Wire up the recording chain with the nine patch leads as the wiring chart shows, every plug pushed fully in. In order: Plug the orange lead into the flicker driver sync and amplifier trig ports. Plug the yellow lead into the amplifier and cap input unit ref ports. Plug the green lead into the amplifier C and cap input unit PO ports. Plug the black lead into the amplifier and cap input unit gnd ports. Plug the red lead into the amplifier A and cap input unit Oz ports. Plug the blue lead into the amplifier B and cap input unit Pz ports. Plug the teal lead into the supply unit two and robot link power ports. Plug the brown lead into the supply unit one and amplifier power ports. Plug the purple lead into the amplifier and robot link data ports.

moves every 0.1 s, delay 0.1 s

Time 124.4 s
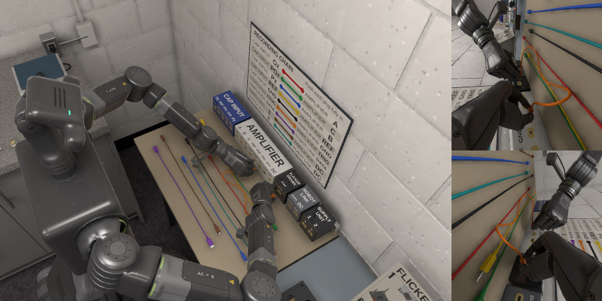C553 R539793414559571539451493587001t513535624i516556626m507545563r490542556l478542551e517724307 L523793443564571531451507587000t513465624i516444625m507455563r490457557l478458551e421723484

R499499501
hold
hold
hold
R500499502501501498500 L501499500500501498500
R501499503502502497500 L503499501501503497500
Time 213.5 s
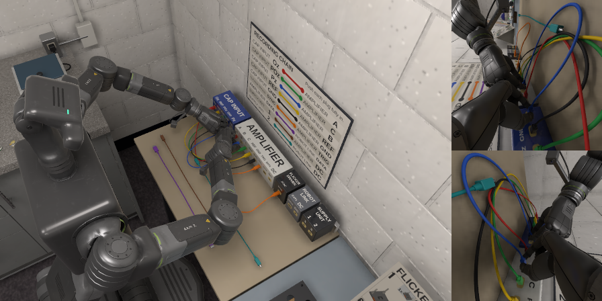C553 R508793475562569539452494587000t514536624i516556626m507545563r490542556l478542551e497737361 L498793493565569531450508586000t514463624i516443626m507455563r490457556l478458551e391720493

R503500499t503528488i505473487 L502499500t503472487i505528486
R504500500i505473486 L503499501
R506500500 L504499502
R508499500t504528488 L505498503t504473488
R509500500 L506499504
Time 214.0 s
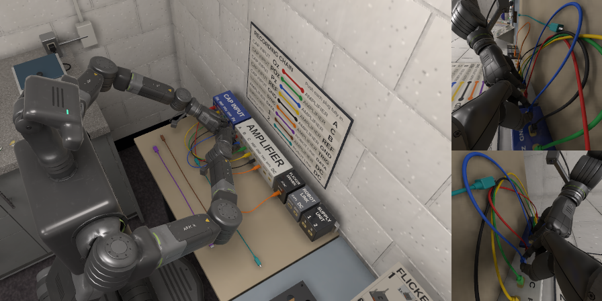C553 R509793475562569539452494587000t514536624i517555626m507545563r490543556l478542551e497737361 L498793493565569531450508586000t513462624i517443626m507455563r490457556l478458551e392720493

R508500501 L506499503
R509500501 L506499503
hold
hold
R508501501 L506499503
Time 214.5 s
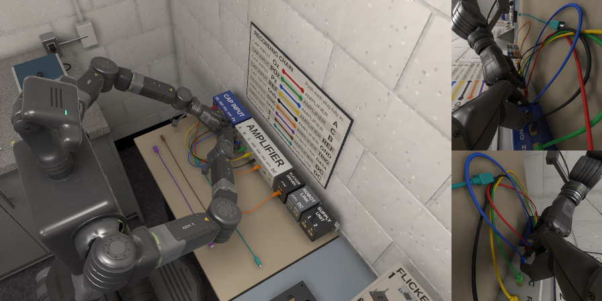C553 R510793475561569539451494587000t514536624i517555625m507545563r490543556l478542551e497736362 L499793494565569531450508586000t513462624i518443626m507455563r490457556l478458551e393720493

R509500502t505535482i506468481 L507499504t506467483i505534480
R510500502t505536481i506466480 Lt507466482i506535479
R511501501 L508499505t507465482
R512501501
R512501501 L508499506
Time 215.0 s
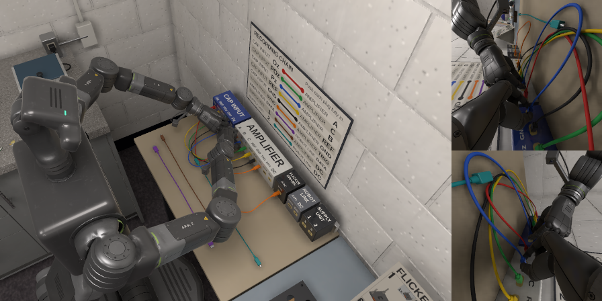C553 R510793475561569539451494587000t514537624i517555625m507545563r490543556l478542551e497736363 L500793494565569531450508586000t513462624i517444626m507455563r490457556l478458551e393720493

R512501501 L508500506
L508499506
R511500500
L505499505
hold
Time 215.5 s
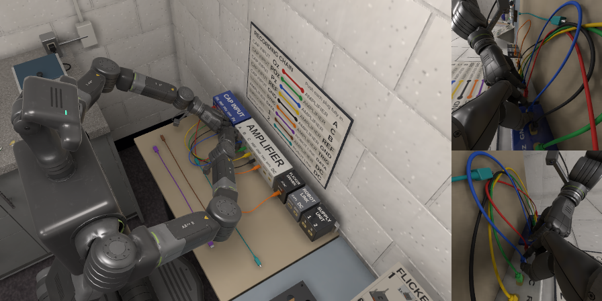C553 R511793476561569539451494587000t514537624i517556626m507545563r490543556l478542551e497735363 L501793494566569531451508587000t514462624i517444626m507455563r490457556l478458551e394721493

hold
R508500499t503519493i503481492 L503499503t503481493i503519492
R505499499t500500501i500499500 L501499501t500501500i500501500
R502500498t499499500i499501500 L500499500i500499500
R500500498t498498499i497501499 L499499499t500502500i499499500
Rt499498499i499501499 Lt500502500i499499499
